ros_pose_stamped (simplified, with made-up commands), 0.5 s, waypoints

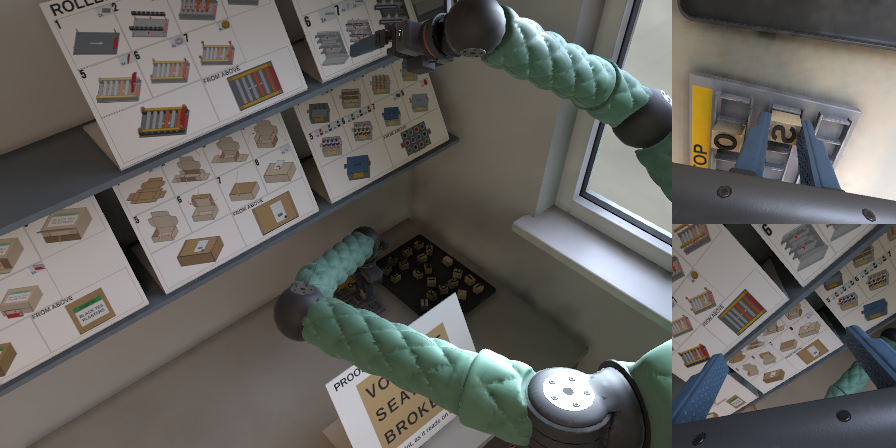R 590 440 945, 69 52 -51, 29 -84 -46, 110. L 851 439 39, 0 0 -100, -91 -42 0, 25. Base. Camera -372 644 1442, 74 -8 -67, -15 -99 -5
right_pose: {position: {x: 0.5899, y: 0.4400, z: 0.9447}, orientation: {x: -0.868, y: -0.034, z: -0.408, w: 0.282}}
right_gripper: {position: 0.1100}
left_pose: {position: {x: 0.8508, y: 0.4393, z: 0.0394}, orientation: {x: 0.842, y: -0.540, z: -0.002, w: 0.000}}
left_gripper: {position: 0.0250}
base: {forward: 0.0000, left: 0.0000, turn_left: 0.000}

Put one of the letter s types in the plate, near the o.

right_pose: {position: {x: 0.5895, y: 0.4407, z: 0.9447}, orientation: {x: -0.868, y: -0.037, z: -0.408, w: 0.280}}
left_pose: {position: {x: 0.8503, y: 0.4403, z: 0.0348}, orientation: {x: 0.842, y: -0.540, z: -0.002, w: -0.001}}
left_gripper: {position: 0.0360}
base: {forward: 0.0004, left: -0.0003, turn_left: -0.001}
